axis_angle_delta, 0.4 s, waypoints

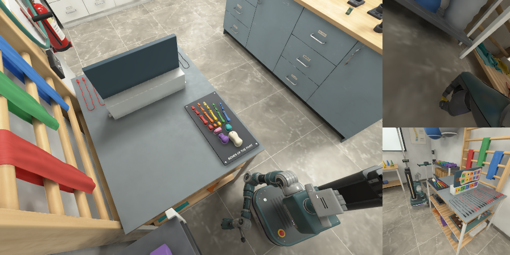R 440 -38 40, 2 0 -100, 96 -29 2, 2, tips 14 33 125, 16 57 126, 6 44 70, -10 41 62, -21 40 57. Base. Camera 666 -88 1692, -13 -46 -88, -95 31 -2

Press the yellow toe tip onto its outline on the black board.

position: 0.0 0.0 0.5; gripper: 0.0; thumb: 0.1 0.5 -0.1; index: 0.0 -0.3 -0.1; middle: 0.0 0.0 0.0; ring: 0.0 0.0 0.0; little: 0.0 -0.1 0.0
base: 0.0 0.0 0.0
